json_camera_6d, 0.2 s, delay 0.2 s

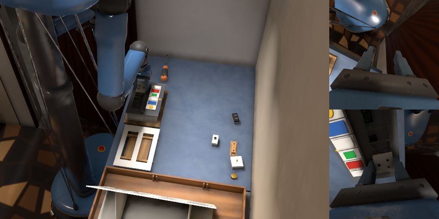R -108 -106 1839, 0 66 75, -98 -13 12, 44. L -317 -313 1959, 0 66 75, -27 -72 64, 53. Base. Camera 2214, 0 -66 -75
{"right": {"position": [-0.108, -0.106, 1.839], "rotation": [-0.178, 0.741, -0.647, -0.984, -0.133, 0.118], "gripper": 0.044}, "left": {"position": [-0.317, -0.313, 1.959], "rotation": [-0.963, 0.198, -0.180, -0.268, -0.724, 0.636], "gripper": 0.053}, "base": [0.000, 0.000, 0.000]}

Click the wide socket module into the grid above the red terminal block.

{"right": {"position": [-0.108, -0.104, 1.840], "rotation": [-0.178, 0.742, -0.647, -0.984, -0.133, 0.118], "gripper": 0.059}, "left": {"position": [-0.317, -0.313, 1.959], "rotation": [-0.963, 0.199, -0.180, -0.268, -0.724, 0.636], "gripper": 0.053}, "base": [0.000, 0.000, 0.000]}
